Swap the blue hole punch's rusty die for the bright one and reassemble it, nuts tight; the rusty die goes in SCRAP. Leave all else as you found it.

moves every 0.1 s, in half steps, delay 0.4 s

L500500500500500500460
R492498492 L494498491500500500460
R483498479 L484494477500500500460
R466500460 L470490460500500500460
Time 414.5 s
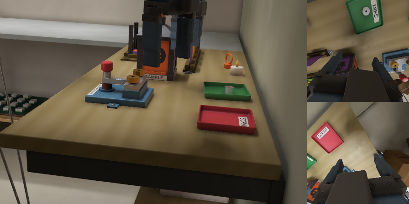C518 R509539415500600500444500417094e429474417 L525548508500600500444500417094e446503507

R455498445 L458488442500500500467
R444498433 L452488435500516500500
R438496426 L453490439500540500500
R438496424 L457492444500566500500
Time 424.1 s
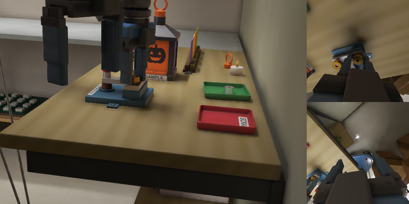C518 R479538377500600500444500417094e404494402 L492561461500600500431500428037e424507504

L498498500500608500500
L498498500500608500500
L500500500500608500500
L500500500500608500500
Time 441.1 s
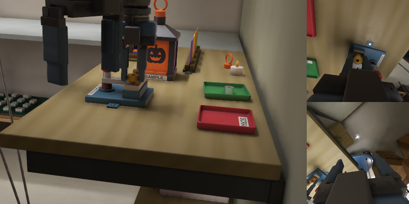C518 R479538377500600500444500417094e404494402 L492560461501600500400501498029e424507504

L498500500500394500500
L498500500500394500500
L498500500500394502500
L498500500500394502500
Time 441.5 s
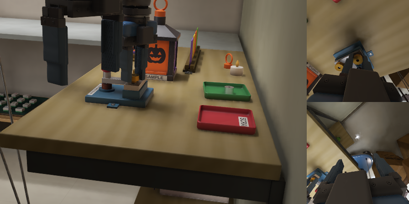C518 R479538377500600500444500417094e404494402 L492560461500600500433500426029e424507503

L498500500500394500500
L498500500500394500500
L498500500500394500500
L498500500500394500500
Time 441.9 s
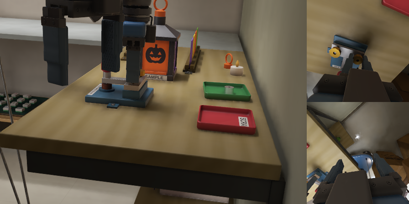C518 R479538377500600500444500417094e404494402 L492560461500600500508500400029e424507503

L500500500500394500500
L500500500500394500500
L500498500500394500500
L500498500500392500500
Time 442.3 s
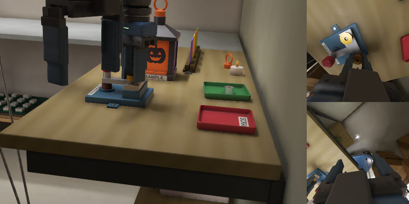C518 R479538377500600500444500417094e404494402 L492560461500600500578500437029e424507503

L500498500500392500500
L500496500500400500500
L500494500500438500500
L500494500500478500500
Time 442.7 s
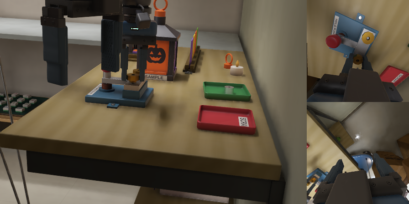C518 R479538377500600500444500417094e404494402 L492560461500600500599500514029e424507504

hold
hold
L500496500500500500510
L500498500500508500508
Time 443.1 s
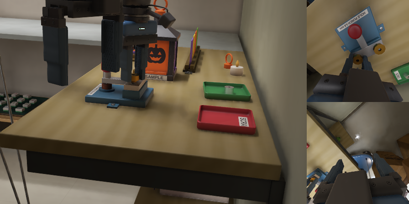C518 R479538377500600500444500417094e404494402 L492560461500600500574500567029e424507504

L500500500500548500500
L500500500500588500500
L500500500500604500500
L498500500500608500500
L498500500500610502500
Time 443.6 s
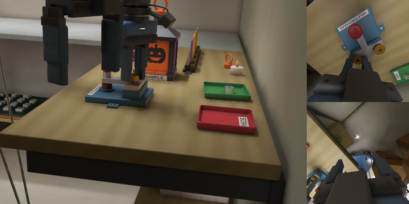C518 R479538377500600500444500417094e404494402 L492560461500600500576500565029e424507504

L498500500500610502500
L500500500500608500500
L500500500500608500500
L498500500500608500500
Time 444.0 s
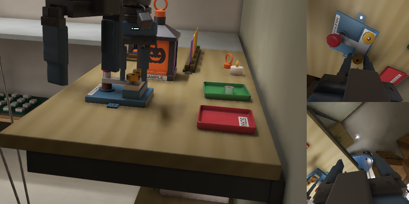C518 R479538377500600500444500417094e404494402 L492560461500600500600500497037e424507504

L500500502500608500500
L500498502500610500500
L500498500500602500500
L498500500500562500500
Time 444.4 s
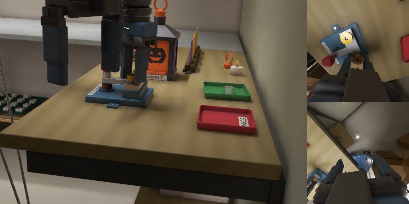C518 R479538377500600500444500417094e404494402 L492560461499600500564501424037e425507503

L500500500500520500500
hold
L500500500500500500483
hold
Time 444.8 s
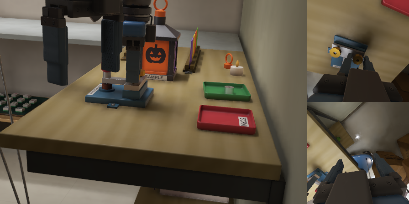C518 R479538377500600500444500417094e404494402 L492560461500600501488501401037e424507503

hold
hold
hold
hold
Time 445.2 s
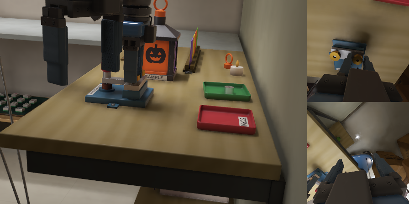C518 R479538377500600500444500417094e404494402 L492560461500600501479501402037e424507503

L500498500500492500500
L500498500500454500500
L500498500500412500500
L498498500500394500500
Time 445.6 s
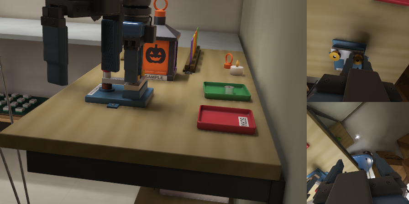C518 R479538377500600500444500417094e404494402 L492560461500600501479501402029e424507503

L498500500500392500500
L500500500500392500500
L500498500500392500500
L500498500500392500500
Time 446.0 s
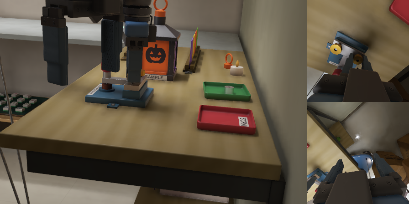C518 R479538377500600500444500417094e404494402 L492560461500600501525501403029e425507503

L500498500500390500500
L500498500500390500500
L500498500500392500500
L498498500500392500500
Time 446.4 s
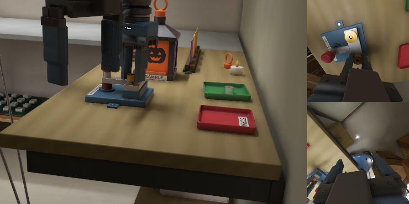C518 R479538377500600500444500417094e404494402 L492560461499600500588501453029e425507503

L498496500500398500500
L500496500500438500500
L500496500500480500500
hold
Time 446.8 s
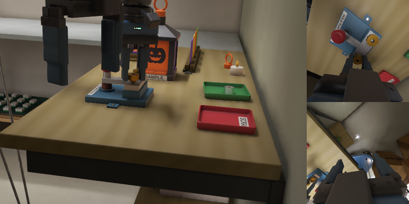C518 R479538377500600500444500417094e404494402 L492560461499600499594501534029e424507503

hold
hold
L500482500500536500500
L504466499500574500500
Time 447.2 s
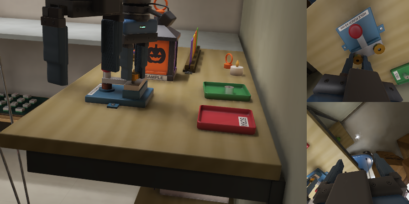C518 R479538377500600500444500417094e404494402 L492559461500600499574501567029e424507504

L523472495500592500500
L541484491500600500500
L549494491500604500500
L549500491500606500500
L547506491500606498500
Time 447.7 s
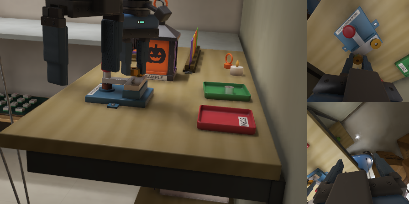C518 R479538377500600500444500417094e404494402 L492555461500600499590501544029e425507503

L543514490500606498500
L533526492500606500500
L520538498500606500500
L508546500500606498500
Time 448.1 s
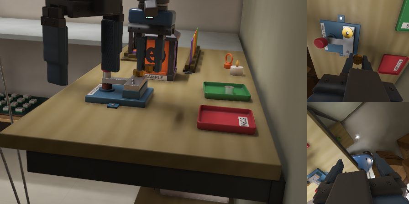C518 R479538377500600500444500417094e404494402 L501553460499600500597501477029e434506498

L502550500500606498500
L498548500500602500500
L498542500500592500500
L500532500500558500500
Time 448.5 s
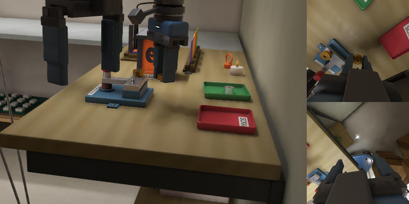C518 R479538377500600500444500417094e404494402 L510560458499600501541501409029e440504496

L500520500500526500513
L500508500
hold
hold
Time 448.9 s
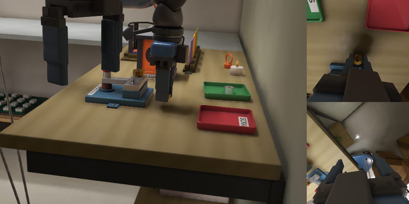C518 R479538377500600500444500417094e404494402 L510570458500600501466501406029e440504496

hold
hold
L500482500500506500500
L500464500500518500500
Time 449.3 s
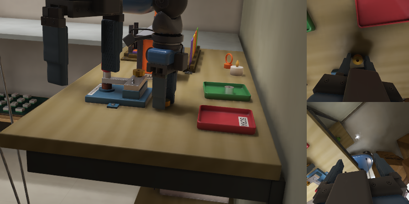C518 R479538377500600500444500417094e404494402 L510573458500600501455501411042e440504495

L500452500500552500500
L498448500500586500500
L497446503500600500500
L495450505500602500500
L486460518500602500500
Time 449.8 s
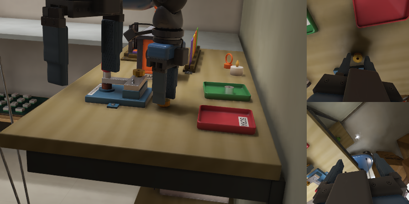C518 R479538377500600500444500417094e404494402 L510569458500600501450501414042e440504496

L477470532500604502500
L470482540500604502500
L469492542500604500500
L467498544500604500500
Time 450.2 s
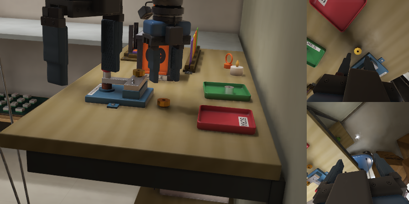C518 R479538377500600500444500417094e404494402 L509558458501600500405501468042e439505496

L467502544500602500500
L469504542500602500500
L470510540500602500500
L478524528500596500500
